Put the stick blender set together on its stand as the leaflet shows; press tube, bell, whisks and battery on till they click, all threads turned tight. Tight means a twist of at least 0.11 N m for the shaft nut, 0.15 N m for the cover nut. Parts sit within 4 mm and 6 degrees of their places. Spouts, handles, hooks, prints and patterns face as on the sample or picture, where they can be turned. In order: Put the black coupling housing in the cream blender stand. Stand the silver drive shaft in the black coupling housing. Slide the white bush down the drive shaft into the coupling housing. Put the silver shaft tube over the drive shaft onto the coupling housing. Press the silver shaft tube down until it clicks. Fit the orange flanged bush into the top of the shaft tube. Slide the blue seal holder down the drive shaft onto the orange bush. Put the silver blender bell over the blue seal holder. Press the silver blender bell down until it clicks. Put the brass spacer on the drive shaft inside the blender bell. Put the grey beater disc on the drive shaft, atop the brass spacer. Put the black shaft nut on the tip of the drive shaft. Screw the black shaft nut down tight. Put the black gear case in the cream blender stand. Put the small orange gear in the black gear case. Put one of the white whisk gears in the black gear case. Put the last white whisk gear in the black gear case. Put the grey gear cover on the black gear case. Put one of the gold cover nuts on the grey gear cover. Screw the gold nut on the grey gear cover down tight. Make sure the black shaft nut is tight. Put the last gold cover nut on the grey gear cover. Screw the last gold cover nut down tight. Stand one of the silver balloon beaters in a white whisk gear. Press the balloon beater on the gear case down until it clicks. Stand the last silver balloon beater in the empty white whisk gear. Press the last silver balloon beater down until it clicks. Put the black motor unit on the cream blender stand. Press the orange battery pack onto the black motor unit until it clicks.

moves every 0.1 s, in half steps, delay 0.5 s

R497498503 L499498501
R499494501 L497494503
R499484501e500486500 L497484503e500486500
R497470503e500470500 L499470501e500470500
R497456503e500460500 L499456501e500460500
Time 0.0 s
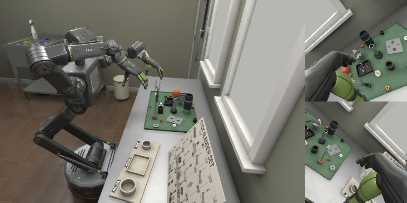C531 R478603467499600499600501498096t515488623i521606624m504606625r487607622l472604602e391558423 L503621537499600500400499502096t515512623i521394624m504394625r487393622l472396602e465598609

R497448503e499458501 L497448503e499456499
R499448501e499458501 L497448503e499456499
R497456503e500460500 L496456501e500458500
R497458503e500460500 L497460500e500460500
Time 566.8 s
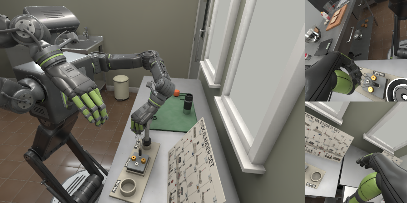C531 R455570352499600500592501460096t515488623i521606624m504606625r487607622l472604602e357524344 L487628404498600500588501548000t516454620i522446624m506448622r490460562l479461556e498574486

L499500501t500503501l500500501
L497508500501500499500
L497516500
L500516503
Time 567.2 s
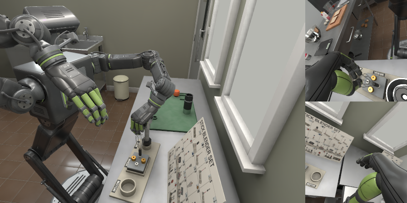C531 R455570352499600500592501460096t515488623i521606624m504606625r487607622l472604602e357524344 L487628404498600500588501548005t515463624i523442625m506443625r490460565l479461559e498574486

L501516507
L503522508m500497502
L501530507
L500536506
L500542506t500498500m501494504
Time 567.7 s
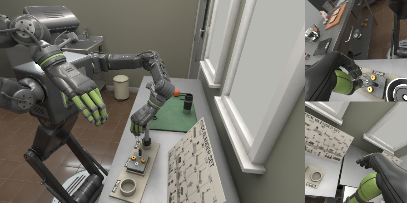C531 R455570352499600500592501460096t515488623i521606624m504606625r487607622l472604602e357524344 L487630403499600501588501548007t515465624i523442625m506443624r490460566l479461560e498575485

L500542506
L501548507m501493505
L500550508t500498500m501492506
hold
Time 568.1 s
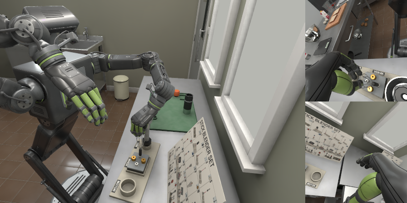C531 R454569352499600500592501460096t515488623i521606624m504606625r487607622l472604602e358524344 L487632404499600500588501548007t515466625i523442625m506445623r490460566l479461560e499576485

L503550508m501491507
hold
L504548510t500505500i500493500m501483507
L503538508t500511500i500489500m501475507
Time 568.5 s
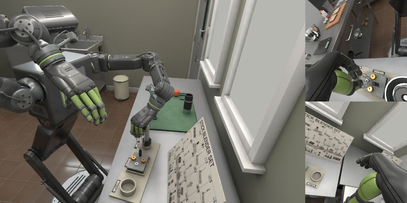C531 R454569352499600500592500460096t515488623i521606624m504606625r487607622l472604602e358524344 L487632403500600499587501548007t515465624i523442626m506444622r490460566l479461560e499577485

L503526508t500513500m501472507e500504497
L503510508t500514500m501470507
L501496507t500505500m501472507
L500486506t500499500m500479505
L500470506501498499500m500489502
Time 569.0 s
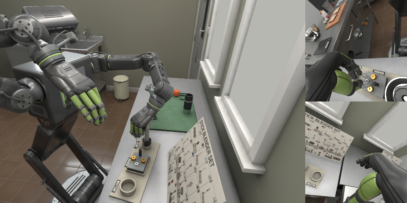C531 R454569352499600500592500460096t515488623i521606624m504606625r487607622l472604602e358524344 L487632403500600499588501548011t515466623i523436626m506444622r490460566l479461560e499577485

L500444511501494499500m499508499
L504430524500488500500t500511501i500487500m500504497e496460530
L511434554500478500500m500504497e496460564
L517446582500472500500t500510500e493470595
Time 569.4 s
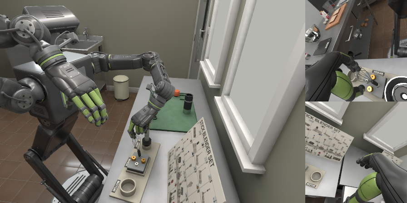C531 R455570352499600500592501460096t515488623i521606624m504606625r487607622l472604602e358524344 L488630404499600501588501548041t515478624i524431626m507414629r490460566l479461560e499575485

L519462598499472499500m500501499e488482609
L519482603500474500500e481496610
L517492605500474500500e473504609
L516498603501476501500e466508605
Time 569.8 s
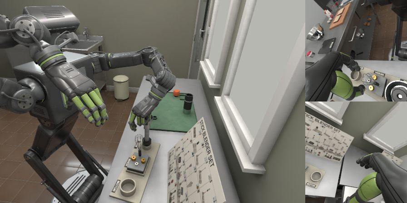C531 R455570352499600500592501460096t515488623i521606624m504606625r487607622l472604602e357524344 L489618409499600501583500556050t515484625i524421626m507417626r490460566l479461560e498568493

L513502603501478501500e461514599
L514508605500480500500e454520598
L513508603500480500500
L514510605501480501500
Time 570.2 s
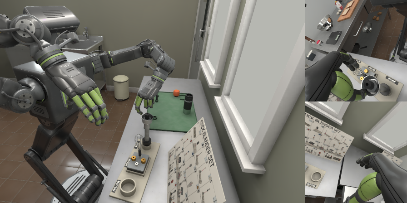C531 R455569352499600500592501460096t515488623i521606624m504606625r487607622l472604602e357524344 L494613431500600500569500572055t515488624i524418626m507418626r490460566l479461560e494566518

L513512603501482501500
L514512602500482500500
L513512603501484499500
L512512602501484499500
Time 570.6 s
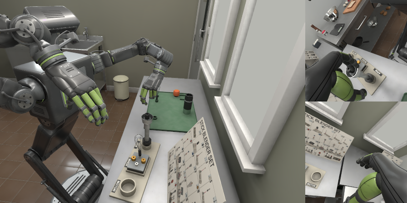C531 R455569352499600500592501460096t515488623i521606624m504606625r487607622l472604602e357524344 L497614454499600500556500583055t515488624i524418626m507418626r490460566l479461560e483570540

L512514602501484499500
L512514602501484501500
L512514602501484501500
L513514600500484500500
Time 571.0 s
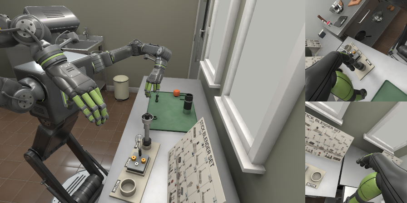C531 R455569352499600500592501460096t515488623i521606624m504606625r487607622l472604602e358524344 L501617476499600500544500590055t515488624i524418626m507418626r490460566l479461560e470577555

L513514600501486499500
L512516602503486500500
Re500500500 L513516600501484501500e466520514
L513516600500484500500
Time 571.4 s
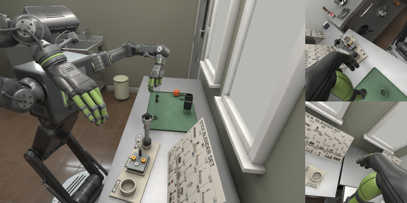C531 R455569352499600500592501460096t515488623i521606624m504606625r487607622l472604602e358524344 L504620499499600500533500595055t515488624i524418626m507418626r490460566l479461560e457583564

L513518600501484499500
L513520598503484500500
L514520590503482500500
L513522581501484499500
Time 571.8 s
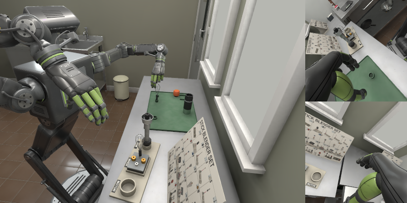C531 R455569352499600500592501460096t515488623i521606624m504606625r487607622l472604602e358524344 L507624521499600500521500598055t515488624i524418626m507418626r490460566l479461560e448586568

L509522559500488500500
L507518535501492501500
L504508516
hold
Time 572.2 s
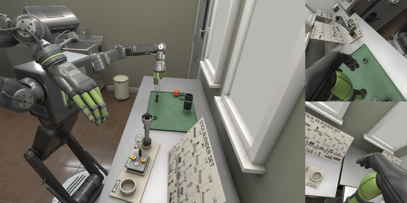C531 R455569353499600500592501460096t515488623i521606624m504606625r487607622l472604602e358524344 L511628543499600500509500600055t515488624i524418626m507418626r490460566l479461560e444588570

L499498496501500499500
hold
hold
hold
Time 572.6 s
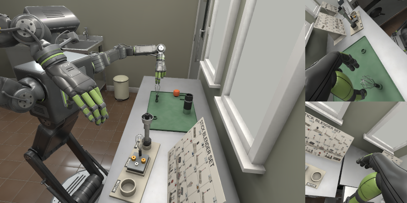C531 R455569353499600500592501460096t515488623i521606624m504606625r487607622l472604602e358524344 L513633553499600500502500600055t515488624i524418626m507418626r490460566l479461560e444588569

hold
L500496497
L500496494
hold
hold
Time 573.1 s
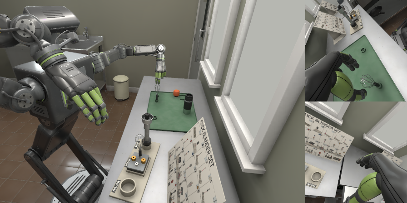C531 R455569353499600500592501460096t515488623i521606624m504606625r487607622l472604602e358524344 L513633553500600500502500600055t515488624i524418626m507418626r490460566l479461560e444588570

hold
L497512497
L497526497
L499530499
L499530499
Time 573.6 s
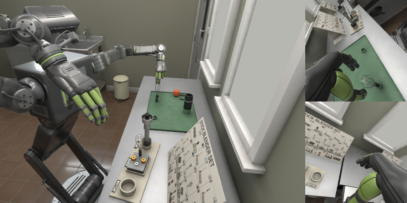C531 R455569352499600500592501460096t515488623i521606624m504606625r487607622l472604602e358524344 L513633552500600500502500600055t515488624i524418626m507418626r490460566l479461560e444588569

L499528499
L499524499
L499520499
L499516499
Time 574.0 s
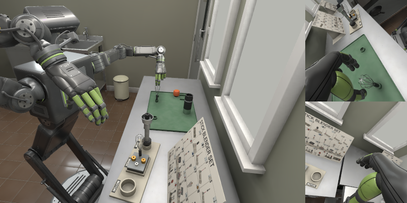C531 R455569353499600500592501460096t515488623i521606624m504606625r487607622l472604602e358524344 L513637552499600500502500600055t515488624i524418626m507418626r490460566l479461560e444588570

hold
L499500499
Lt500493500i500506500m500506500
Lt500487500i500512500m500512500
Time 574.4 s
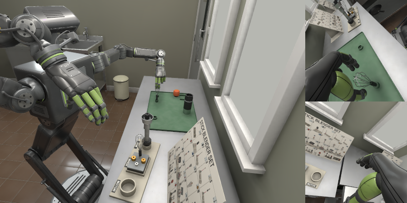C531 R455569353499600500592501460096t515488623i521606624m504606625r487607622l472604602e358524344 L513643552499600500502500600055t515488624i524418626m507418626r490460566l479461560e444588569

Li500512500m500512500
Lt500489500i500511500m500511500
Lt500498499i500502499m500502499
Lt501493498i500502499m500502498r500500497l500500498
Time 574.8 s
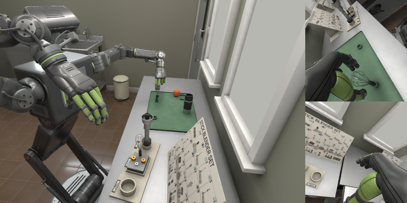C531 R455569352499600500592501460096t515488623i521606624m504606625r487607622l472604602e358524344 L513645552499600500502500600053t515487624i524419626m507419626r490460566l479461560e444587569

Lt501490498i499502499m500503498l501500497
Lt501491498r500500497
Lt500491498i499505499m499506499r500500497l501499497
Li500506499r500500497
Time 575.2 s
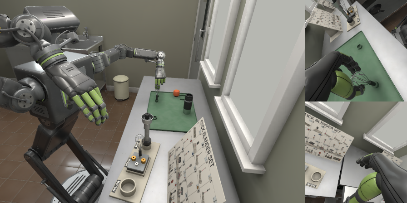C531 R455569352499600500592501460096t515488623i521606624m504606625r487607622l472604602e358524344 L513645552499600500502500600033t515478625i524431626m507430626r490460566l479461560e444587569

Lr500500497l500500498
L499496499t501491498r500500497l500500498
L499488499
L499480499t501490498i499504499r500499497l500499498
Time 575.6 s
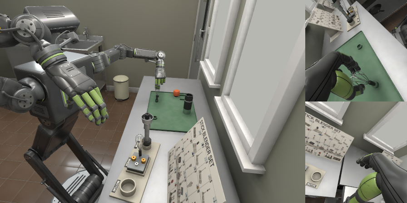C531 R455569353499600500592501460096t515488623i521606624m504606625r487607622l472604602e358524344 L513645552499600500502500600032t515476624i523429625m506429625r490460562l479461556e444587569

L499478499
L497478497
L496474496r499499499l500499499
L489472489500504500500e493508501
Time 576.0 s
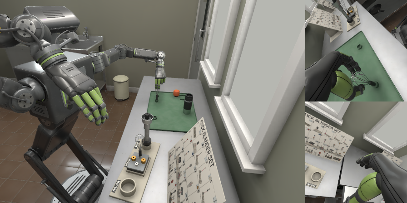C531 R455569353499600500592501460096t515488623i521606624m504606625r487607622l472604602e358524344 L513644552499600500502500600032t515477624i524431625m506430625r490460559l479460554e444587569

L465478468499512501500e475516506
L440482444500518500500r500499499l500499499
L426480432500522500500
L423476430500522500500
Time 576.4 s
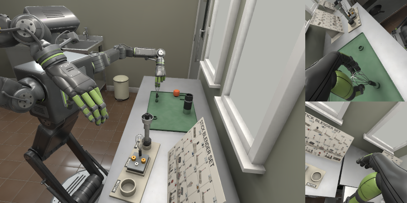C531 R455569353499600500592501460096t515488623i521606624m504606625r487607622l472604602e358524344 L512639552500600500502500600032t515477624i524430625m506430625r490459557l479459552e443587570

L425474425499522501500
L429474424499522501500e472510503
L430474422499522501500e479510501
L432474421499520501500e486508500
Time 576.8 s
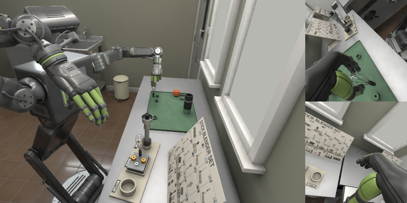C531 R455569353499600500592501460096t515488623i521606624m504606625r487607622l472604602e358524344 L501635542500600500514500599032t515477624i524430625m506430625r490458556l478458551e435591571

L438472418499520501500e497504500
L440472415499520501500e508500500
L443470413499518501500e521494499
L449470410499518501500e535488498
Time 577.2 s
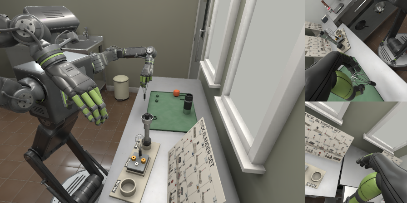C531 R455569353499600500592501460096t515488623i521606624m504606625r487607622l472604602e358524344 L485630526500600501531499595032t515477624i524430625m506430625r490458556l478458551e428593572

L454470407499518501500e558480493
L459472405499518501500
L464472403499516501500
L470470400499516501500t500490498m501505498r500499500
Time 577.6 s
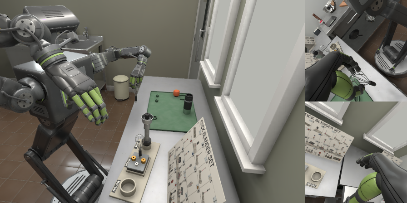C531 R455569352499600500592501460096t515488623i521606624m504606625r487607622l472604602e358524344 L472624508500600501544499590032t515477624i524430625m506430625r490458556l478458551e430593572

L478472397499516501500
L486472395497516500500e613442435
L491474395497516500500e609438419
L497476393499516501500e604440406
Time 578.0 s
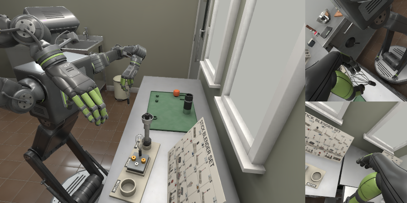C531 R455569352499600500592501460096t515488623i521606624m504606625r487607622l472604602e358525344 L462618488500600501556499583032t515477624i524430625m506430625r490458556l478458551e445587569

L505478393499516501500e593446395
L511478392497516500500
L517482395499516499500
L522486395499516499500
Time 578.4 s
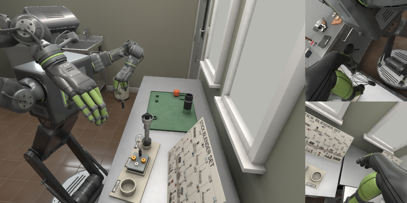C531 R455569352499600500592501460096t515488623i521606624m504606625r487607622l472604602e358524344 L459613467500600501566499575032t515477624i524431625m507430625r490457556l478458551e470575555

L527490397497516500500e543482388
L531496401497516500500e532488391
L536502404499516499500e525498392
L538506405499516499500e519508392
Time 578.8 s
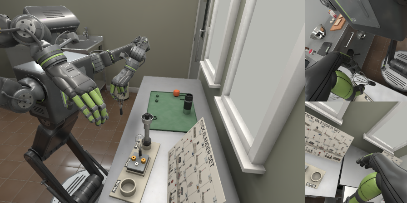C531 R455570352499600500592501460096t515488623i521606624m504606625r487607622l472604602e358524344 L461609444499600501575500567031t515477624i524431625m507430625r490457556l478458551e488565531

L541514408499518499500e512516394
L545526412500518500500e507526394
L545540421500518500500e500532401
L541552431499518499500e494536410
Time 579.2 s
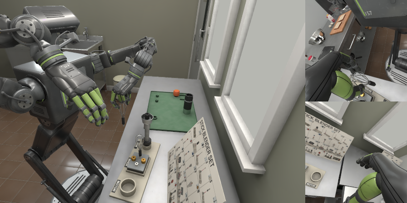C531 R455570352499600500592501460096t515488623i521606624m504606625r487607622l472604602e358524344 L468608421499600501582500557031t515477624i524431625m507430625r490457556l478458551e496563506

L534566449499518499500e493546425
L525570466499516499500e493548442
L518556482499512499500e493534462
L510538493499508499500
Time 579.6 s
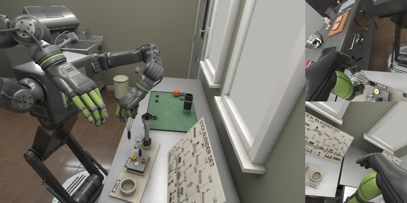C531 R455570352499600500592501460096t515488623i521606624m504606625r487607622l472604602e357524344 L477614401498600501589501545031t515477624i524431625m507430625r490457556l478458551e497568483

L503518500499504499500
L500504503
hold
hold
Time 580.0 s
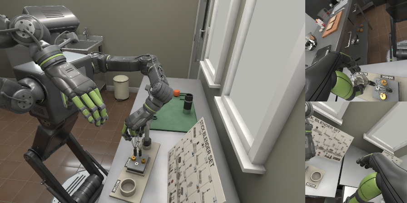C531 R455570352499600500592501460096t515488623i521606624m504606625r487607622l472604602e357524344 L483628392498600501594501534031t515477624i524431625m507430625r490457556l478458551e495577470

hold
hold
hold
L499498507
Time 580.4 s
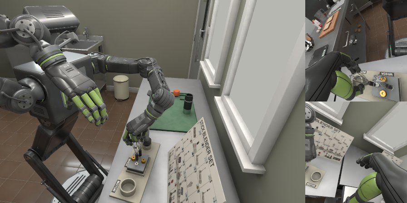C531 R455570352499600500592501460096t515488623i521606624m504606625r487607622l472604602e357524344 L484631392499600500595501532030t515476624i523433625m507429625r490457556l478458551e495578469

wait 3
L496506501
L494514500
L496514501t502491498i500501500m499507498
L497510503
